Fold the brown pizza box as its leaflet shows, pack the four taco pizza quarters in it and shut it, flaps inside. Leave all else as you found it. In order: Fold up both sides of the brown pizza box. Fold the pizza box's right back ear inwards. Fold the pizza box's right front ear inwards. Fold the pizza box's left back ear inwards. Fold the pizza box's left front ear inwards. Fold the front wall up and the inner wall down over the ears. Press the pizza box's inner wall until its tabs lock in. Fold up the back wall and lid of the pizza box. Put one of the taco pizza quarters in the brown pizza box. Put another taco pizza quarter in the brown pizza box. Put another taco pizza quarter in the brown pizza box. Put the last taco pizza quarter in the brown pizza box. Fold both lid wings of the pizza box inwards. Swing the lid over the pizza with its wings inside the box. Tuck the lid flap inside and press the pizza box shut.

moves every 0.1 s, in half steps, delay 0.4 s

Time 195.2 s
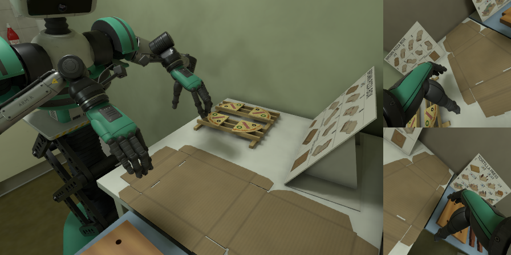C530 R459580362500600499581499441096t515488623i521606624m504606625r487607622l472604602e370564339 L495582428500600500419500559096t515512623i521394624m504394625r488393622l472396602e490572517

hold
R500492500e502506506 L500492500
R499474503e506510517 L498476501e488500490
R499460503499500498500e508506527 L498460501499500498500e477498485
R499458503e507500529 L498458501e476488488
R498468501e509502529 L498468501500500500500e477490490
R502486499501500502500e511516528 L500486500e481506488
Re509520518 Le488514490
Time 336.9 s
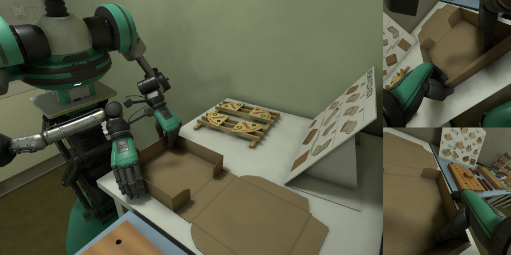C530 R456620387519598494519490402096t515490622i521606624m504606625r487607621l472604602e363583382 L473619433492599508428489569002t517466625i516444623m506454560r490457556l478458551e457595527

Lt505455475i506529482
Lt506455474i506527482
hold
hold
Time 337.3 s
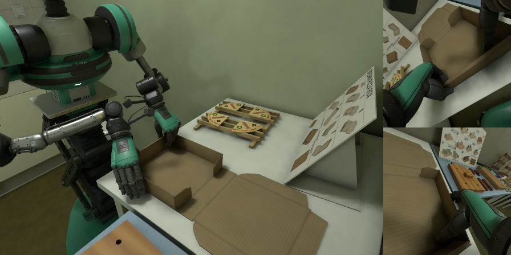C530 R456620387519598494519490402096t515489622i521606624m504606625r487607621l472604602e363583382 L472620434492599508426488567000t517466625i517448622m506454560r490457556l478458551e457596528

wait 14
Rt502502501
hold
hold
hold
hold
Lt505455474i506527483
hold
hold
hold
Rt502503501
hold
hold
Rt502503500
hold
hold
Rt502504501
hold
hold
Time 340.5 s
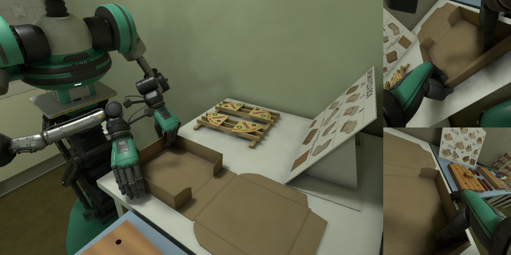C530 R456620387519598494519490402096t515489622i521606624m504606625r487607621l472604602e363583382 L472620434491599508426488567000t517465625i517448622m506454560r490457556l478458551e456596528

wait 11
Lt504455473
L499500498t503457476i505525485
L499508498499496498500t502461479i504521488
L499514498t502463482i504519490
L499522498499496498500t502465484i503516492
L499528498499496498500t502467485i503515493
Rt501503501 Lt503468486i503515492
Lt503468486i503514493
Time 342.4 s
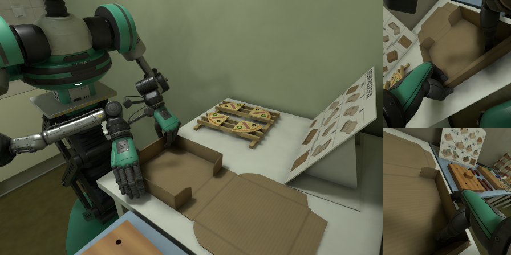C530 R456620387519598493519490402096t515490622i521606624m504606625r487607621l472604602e363583382 L472620434491599508425488566000t516466625i517448622m506454560r490457556l478458551e456596527

Lt503469487
L498526501i503513494
Lt502470487
hold
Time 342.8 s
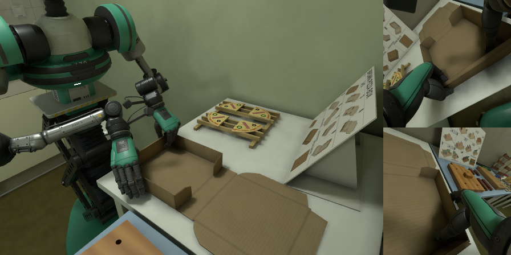C530 R455620387519598493519489402096t516490622i521606624m504606625r487607621l472604602e363583382 L472620434492599507425489565000t516467625i517449622m506455559r490457556l478458551e456596527

Lt502470488i495511494
L496526501500498500500
hold
Li501512494
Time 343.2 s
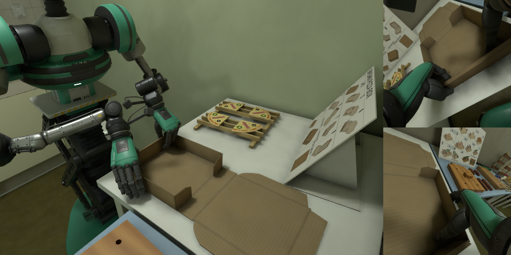C530 R455620387519598493519490402096t516490623i521606624m504606625r487607621l472604602e363583382 L472620434492599507424489565000t516467625i525449622m506455559r490457556l478458551e456596527

Rt500503501
hold
L498530501
L498534501
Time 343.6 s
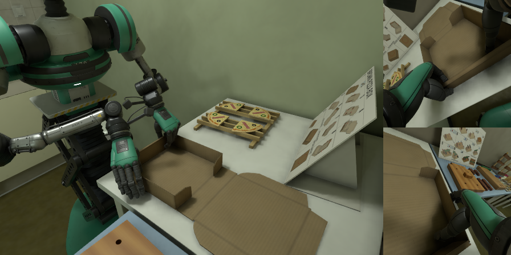C530 R455620387519598493519490402096t516490623i521606624m504606625r487607621l472604602e363583382 L472620434492599507424489564000t515467625i517449622m506455559r490457556l478458551e456596527

Rt500502500
hold
hold
hold
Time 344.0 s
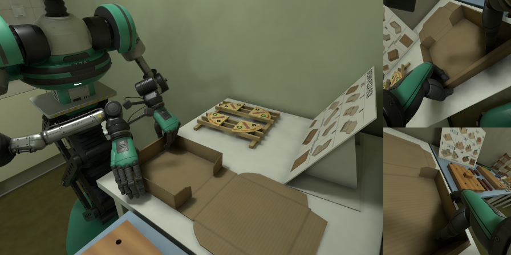C530 R455620387519598493519490402096t516490623i521606624m504606625r487607621l472604602e363583382 L472620434492599507424489564000t515467625i520449622m506455559r490457556l478458551e456596527

hold
hold
Rt499502500
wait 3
L498536501
L498538501
hold
L499538503
hold
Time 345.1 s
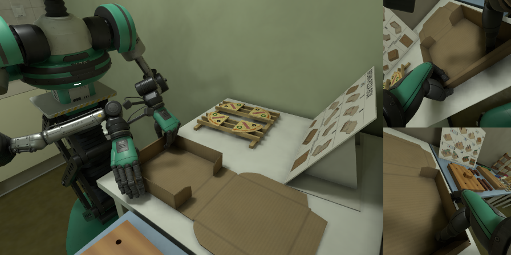C530 R455620387519598493519490402096t516490622i521606624m504606625r487607621l472604602e363583382 L472620434492599507424489564000t515467625i520449622m506455559r490457556l478458551e456596527

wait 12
Rt498502501
hold
hold
hold
hold
hold
hold
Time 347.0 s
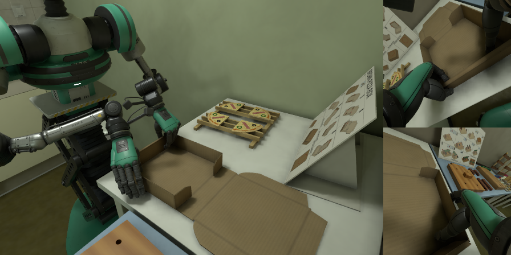C530 R455620387519598493519489402096t516490623i521606624m504606625r487607621l472604602e363583382 L472620434492599507424489564000t515468625i520449622m506455558r490457556l478458551e456596527

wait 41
Rt499502500
hold
hold
Rt499503501
hold
hold
Rt499503500 L499532503t502477492i500509496m500500502e499498515
Rt499502500 L499528503t501492498i500503499
L499522503t500501500i500499500m500500501
Rt499503501 L497516503t500501500m500500501
L497506503t500501499i500498500
L495498504t500501499i500498500
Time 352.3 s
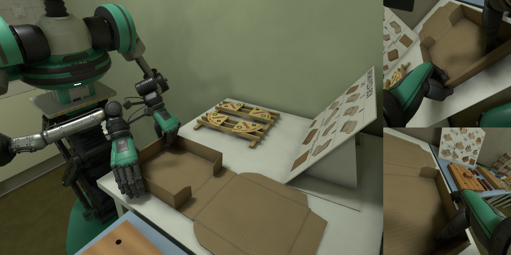C530 R455620387519598493519489402096t515490623i521606624m504606625r487607621l472604602e363583382 L472620434492599507424489564001t515468625i520449622m506455558r490457556l478458551e456596527

L495490504t500506499i499491501m500502505r500501502l500501501
Rt500504501 L497486503i499485503m501502509r500503504l500502505
L501490502t500504500i496483503m501501509r500502508l500501504
Lt500501500i496491502m500500506r500501505l501502504
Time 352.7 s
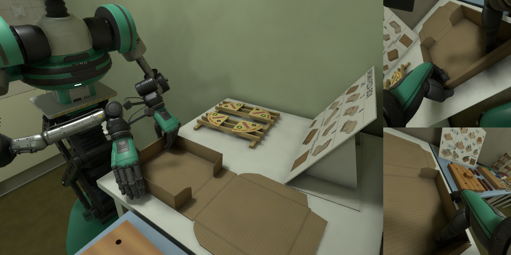C530 R456620387519598494519490402096t515489622i521606624m504606625r487607621l472604602e363583382 L472620434491599507424489564005t515471625i520447622m506454559r490457556l478458551e457596527

Lt500499500i497499501m500500506r500500502l501501504
Li499503500m500500507r500500502l501501504
Lm500500508
Lt500499500r500500502
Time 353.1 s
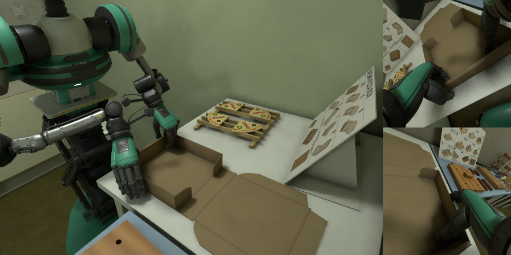C530 R456620387519598493519490402096t515489622i521606624m504606625r487607621l472604602e363583382 L471618434492599507424489564018t515476624i517431625m507456567r490460562l478460555e457596527

Lm499499505r500500502l500500501
Rt500503500
hold
Lm500500501
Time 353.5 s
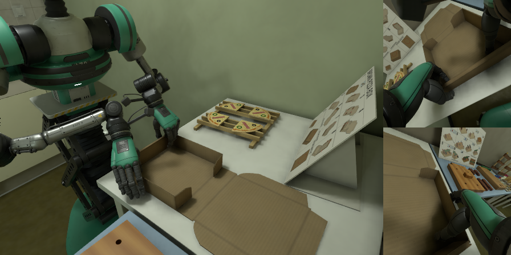C530 R456620387519598493519490402096t515489622i521606624m504606625r487607621l472604602e363583382 L472618434492599507424490564016t515475624i515432625m507457574r490460564l479461559e457596527

Rt500504501
Lm500500499
hold
Rt500504501
Lm500501499
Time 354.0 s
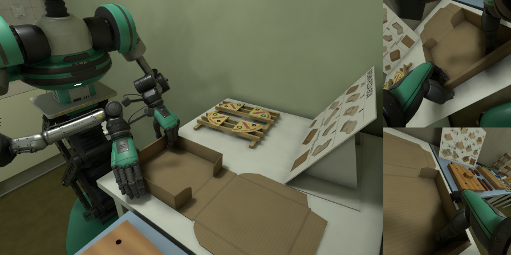C530 R456620387519598493519490402096t515489622i521606624m504606625r487607621l472604602e363583382 L472618434492599507424489564016t515475624i515432625m506455577r490460566l479461560e457596527

Lm500501498
hold
Lm500502498
Lm501502498
Lm501502498r499500501
Lm501502497
hold
Lm500501497r500499501
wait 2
Lm499501499
Lr501500500
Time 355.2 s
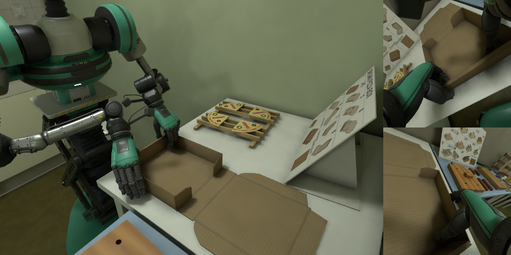C530 R456620387519598494519490402096t515489622i521606624m504606625r487607621l472604602e363583382 L472618434492599507424489564015t515475624i515432625m507457574r489460566l479461560e457596527

Rt501504501
Lm500502499
Lr500500499
Lm500502500
Lm500501500
Rt501504501
hold
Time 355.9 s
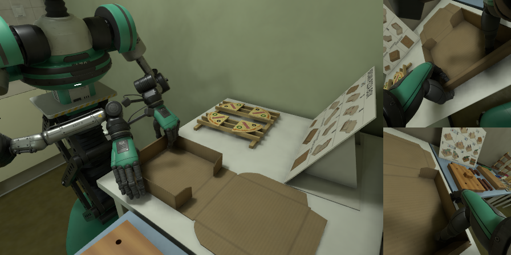C530 R456620387519598494519490402096t515489622i521606624m504606625r487607621l472604602e363583382 L472618434492599507424489564015t515475624i515433625m506457574r490460567l479461560e457596527

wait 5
Lm501500500
hold
hold
hold
hold
Lm499500501
hold
hold
Rt501504501 Lr500501500
hold
hold
L502502499t500495500i500505500
L502504499r500499500
L503506497t500495500
L503506497t500495500i500505500
L503506497t500500499i500505500
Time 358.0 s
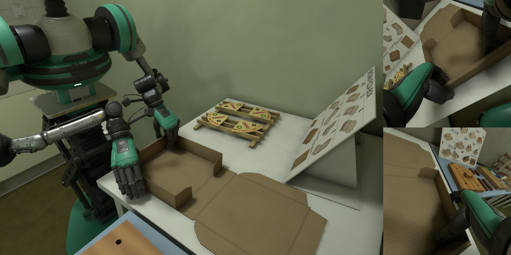C530 R456620387519598494519490402096t515489622i521606624m504606625r487607621l472604602e363583382 L472618434492599507424489564015t515475624i515432625m506457574r490460566l479461560e457596527

L505504496t500500499i500505500
L505504496i501505500
L506504498t501500500i501505500
L504504499t500500501i500505500
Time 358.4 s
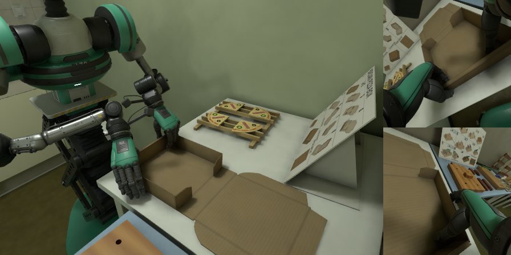C530 R456620387519598494519490402096t515489622i521606624m504606625r487607621l472604602e363583382 L472619434492599507424489564008t515470625i516438625m506457575r490460566l479461560e457596527

Lt500499500i500505500
Lt500495499i500503499m500500499
Lt501490498i501506497m500500497r500500498l500500498
Lt501486496i502510495r500500497l501500497
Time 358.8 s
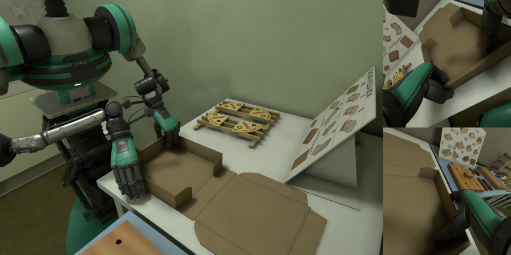C530 R456620387519598494519490402096t515489622i521606624m504606625r487607621l472604602e363583382 L472619434492599507424489564007t515472624i516444626m506457575r490460566l479461560e457596527

Lt501485496i502510495m500500497
Lt501484496i502510496m500500497r500500497l501499497
Lm500500497r500500497
Lm500500497l500500498
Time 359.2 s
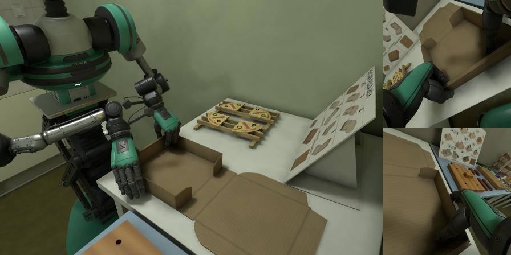C530 R456620387519598494519490402096t515489622i521606624m504606625r487607621l472604602e363583382 L472620434492599507424489564004t515472625i517449625m506457574r490460566l479461559e457596527

Lm500500497r500500497l500500498
Ll500500498
Lm500500497r500499497l500499498
hold
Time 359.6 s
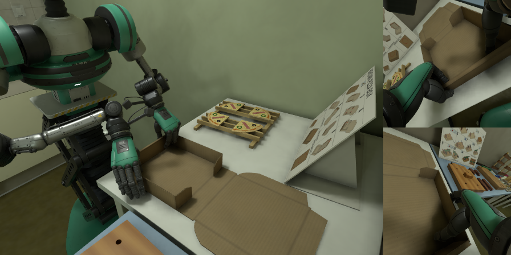C530 R456620387519598494519490402096t515489622i521606624m504606625r487607621l472604602e363583382 L472620434492599507424489564002t515470624i518451624m506456570r490460562l479460556e457596527

hold
Lm500500497r500499498l500499498
hold
hold
Lt502484495m501500498r499499499
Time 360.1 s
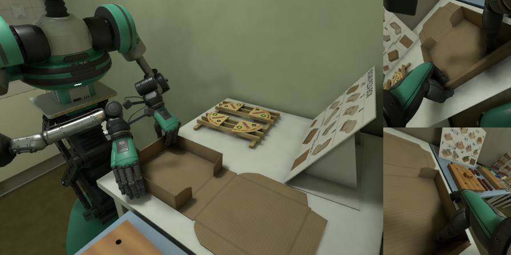C530 R456620387519598494519490402096t515489622i521606624m504606625r487607621l472604602e363583382 L472620434492599507424489564002t515470625i518451624m506455567r490459558l479460553e457596527

hold
hold
Lt501486496i501508497m500500499
Lt501485495i501509496
hold
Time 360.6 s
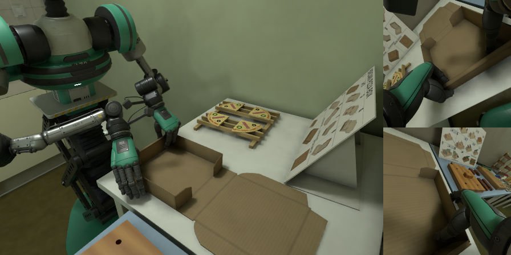C530 R456620387519598494519490402096t515489622i521606624m504606625r487607621l472604602e363583382 L472620434492599507424489564002t515470625i518451624m506455564r490458556l478459551e457596527

hold
Lt501490497i501505498
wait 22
Rt500503501
hold
hold
L500500500
Rt500503500 L497500503t502487497i501506498
L495502504500498500500t502489497i501505498
L495502504
Rt500504501 L495502504t501489497i501508497
R497510499 Lt501488496i501509496
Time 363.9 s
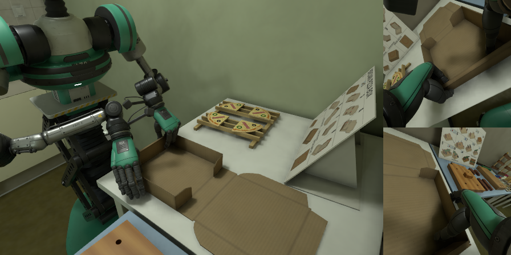C530 R456620387519598493519490402096t515489623i521606624m504606625r487607621l472604602e363583382 L472620434492599507424489564003t515470624i517450624m507455562r489458556l478459551e456596527

Lt502486496i502511496
hold
hold
hold
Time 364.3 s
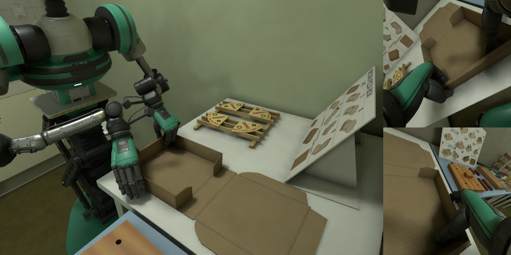C530 R456620387519598494519490402096t515489622i521606624m504606625r487607621l472604602e363583382 L472620434492599507423489563003t516469624i517449625m507454562r489458556l478459551e456596527

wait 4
L500502500500502500500
L504502499500506500500
L507502495500508500500
Rt500504501 L509502495500506500500
hold
hold
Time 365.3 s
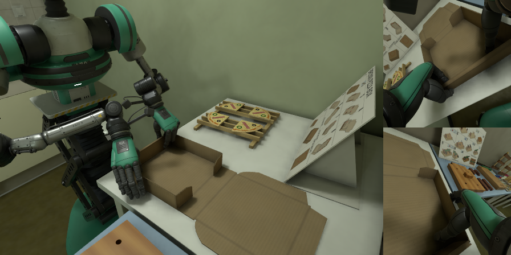C530 R456620387519598494519490402096t515489622i521606624m504606625r487607621l472604602e363583382 L472620434492599507424489564002t516469624i518449625m507454562r489458556l478459551e456596527

L504502499
hold
hold
hold
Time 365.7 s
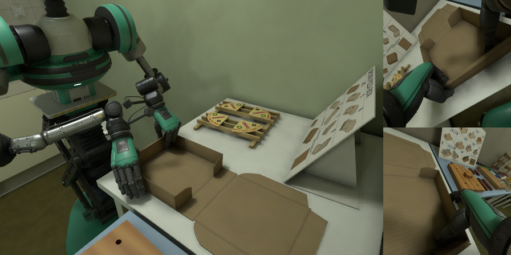C530 R455620387519598493519490402096t516490622i521606624m504606625r487607621l472604602e363583382 L473620434493599508426489567002t517470624i518450625m507455562r489458556l478459551e457596527

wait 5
Rt499503501
hold
Rt499503500
hold
hold
hold
Rt498503501
hold
hold
hold
hold
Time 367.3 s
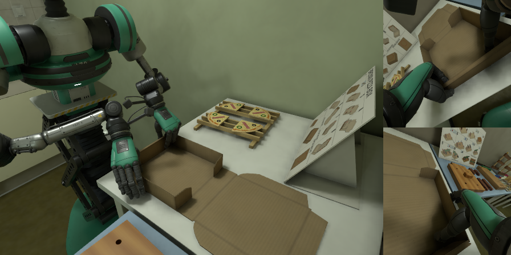C530 R456620387519598493519490402096t516490622i521606624m504606625r487607621l472604602e363583382 L473620434493599508426489567002t517470624i518450625m507455562r489458556l478459551e457596527

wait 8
Rt498503500
hold
hold
Rt498503501
hold
hold
hold
hold
Rt498503500
hold
hold
hold
Rt497503501
hold
hold
hold
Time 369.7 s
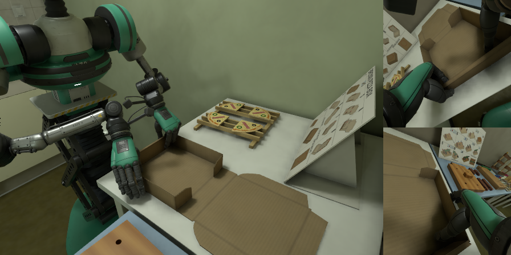C530 R456620387519598493519490402096t515490622i521606624m504606625r487607621l472604602e363583382 L473620434493599508426489567002t517470624i518450625m507455562r489458556l478459551e457596527

Rt497503500
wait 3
R497510499496500501500t498503501 L507502495
R499508496498500505500 L510504492
R503498492500498517500 L507506495
R508484488500494528500t497503500 L502510499
R511456483500486523500t499500500 L499512503
R507438478502480516500t501496500 L499514503
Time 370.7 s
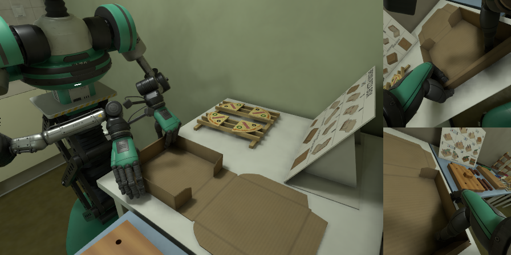C530 R456620387519598493519490402096t515490622i521606624m504606625r487607621l472604602e363583382 L473620433493599508426489567002t517470624i518450625m507455562r489458556l478459551e457596527

R502430471501474508500t502495500e495462464
R498436467499470503500e476462460
R490456461499468498500e456468463
R483476460499466498500
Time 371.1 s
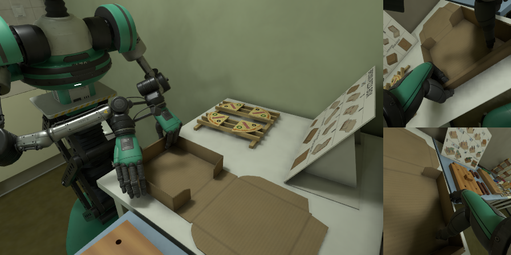C530 R456616385504600495525494403096t513493623i521606624m504606625r487607621l472604602e369580381 L474620433493599507426490567002t516470624i518451625m507455562r489458556l478459551e457596527

R480486458499464498500
R480492458499464498500
R477492457499466496500
R479494461499468496500
